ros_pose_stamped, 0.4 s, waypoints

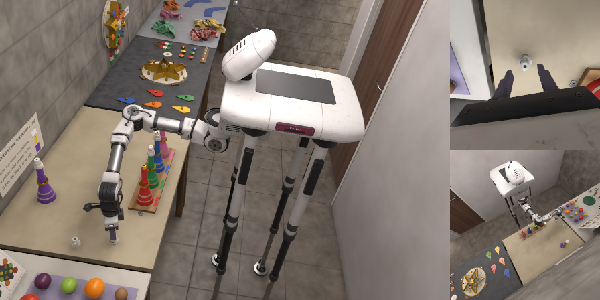R 586 358 73, 0 0 -100, 34 -94 0, 50. Base. Camera 197 1242 1301, 0 -77 -63, -99 -10 12
pose: {position: {x: 0.5862, y: 0.3582, z: 0.0733}, orientation: {x: 0.985, y: 0.170, z: -0.002, w: 0.001}}
gripper: {position: 0.0504}
base: {forward: 0.0000, left: 0.0000, turn_left: 0.000}

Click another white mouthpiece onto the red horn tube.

pose: {position: {x: 0.5864, y: 0.3580, z: 0.0409}, orientation: {x: 0.985, y: 0.170, z: 0.000, w: 0.001}}
base: {forward: 0.0000, left: -0.0002, turn_left: 0.000}
